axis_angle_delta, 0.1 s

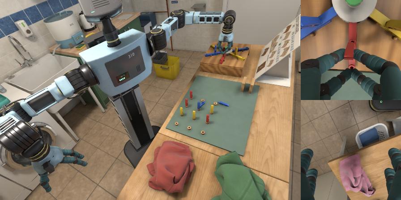R 361 -440 258, 0 0 -100, 0 100 0, 112, tips 19 -66 131, 19 66 131, -19 66 131, -19 -66 131. L 189 675 154, -7 1 -100, 91 40 -5, 5, tips 18 9 129, 19 -12 130, -19 -4 130, -19 5 130. Base. Camera 802 -257 776, -66 32 -68, 58 79 -19

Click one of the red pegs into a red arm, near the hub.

right position: 0.0 0.0 0.0; index: 0.0 0.0 0.0; middle: 0.0 0.0 0.0
left position: 0.2 0.1 -0.4; rotation: 0.34 0.94 0.03 0.4; gripper: 0.0; thumb: 0.0 -2.4 -1.4; index: 0.0 4.1 -3.2; middle: 0.0 3.8 -3.4; ring: 0.0 -3.7 -3.1
base: 0.0 0.0 0.0
